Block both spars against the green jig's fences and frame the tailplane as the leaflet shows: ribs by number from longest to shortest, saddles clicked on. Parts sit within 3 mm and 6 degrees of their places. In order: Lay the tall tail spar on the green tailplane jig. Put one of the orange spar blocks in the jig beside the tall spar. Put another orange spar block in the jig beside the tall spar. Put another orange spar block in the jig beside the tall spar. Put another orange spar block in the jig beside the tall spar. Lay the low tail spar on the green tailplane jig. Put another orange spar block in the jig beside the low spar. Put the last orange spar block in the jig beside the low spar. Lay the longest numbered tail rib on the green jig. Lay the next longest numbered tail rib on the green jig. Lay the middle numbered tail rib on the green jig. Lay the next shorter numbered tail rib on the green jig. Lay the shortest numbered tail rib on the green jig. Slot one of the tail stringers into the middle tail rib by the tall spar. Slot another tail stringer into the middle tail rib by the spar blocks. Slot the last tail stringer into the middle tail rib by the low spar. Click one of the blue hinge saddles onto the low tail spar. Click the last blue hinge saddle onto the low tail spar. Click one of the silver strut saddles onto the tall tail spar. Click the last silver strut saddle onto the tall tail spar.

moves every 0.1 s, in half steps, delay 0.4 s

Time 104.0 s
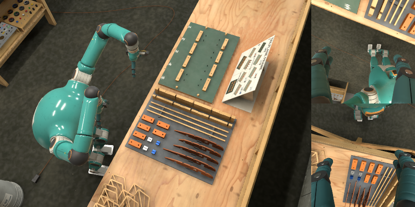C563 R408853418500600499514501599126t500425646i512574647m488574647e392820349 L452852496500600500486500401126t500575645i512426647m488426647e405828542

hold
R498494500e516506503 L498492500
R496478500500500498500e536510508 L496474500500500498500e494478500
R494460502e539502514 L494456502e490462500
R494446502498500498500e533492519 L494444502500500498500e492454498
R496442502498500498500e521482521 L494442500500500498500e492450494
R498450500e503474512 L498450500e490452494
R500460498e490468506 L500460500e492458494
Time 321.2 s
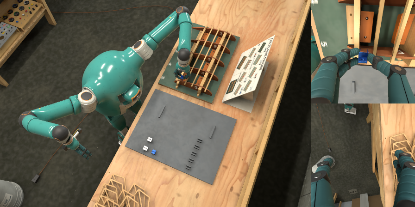C563 R378860370505600499584495447126t500425646i512574647m488574647e315834402 L521892501497600501591503458014t500516644i512485646m488485646e520833575

L542500604e436522543
L542500604502500500500e434498537
L542500602e439482527
L540500596502500500500e447470520
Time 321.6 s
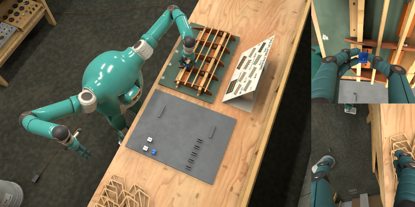C563 R378860370505600499584495447126t500425646i512574647m488574647e315835402 L529893521497600501591503458014t500516644i512485646m488485646e507848592

L536504588t500478490i500521491m500521491e456462510
L531506575e466468507
L525512561
L518516543
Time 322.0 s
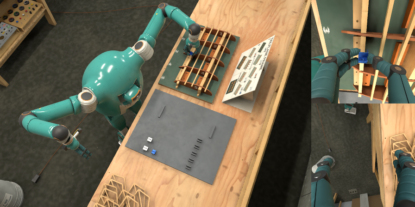C563 R378860370505600498584495447126t500425646i512574647m488574647e315835402 L538893547496600501591504458014t500516644i512485646m488485646e493849601

L509522522i500519491m500519491
L504516508
Lt500479490i500518492m500518492
L500502500
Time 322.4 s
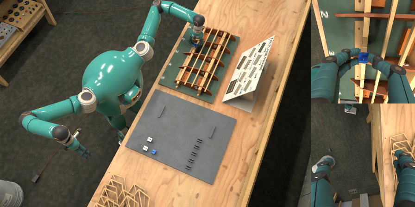C563 R378860370505600498584495447126t500425646i512574647m488574647e315835402 L544894562496600502591505458014t500516645i512486646m488485646e485843603

hold
hold
L502504500502500500500
L504508500
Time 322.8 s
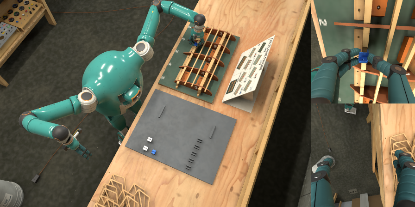C563 R378860370505600498584495447126t500425646i512574647m488574647e315835402 L546897567496600502591504458014t500516645i512486646m488485646e484844603

L504512500502500498500
L502512500
L500512500
L500514500
L500516500
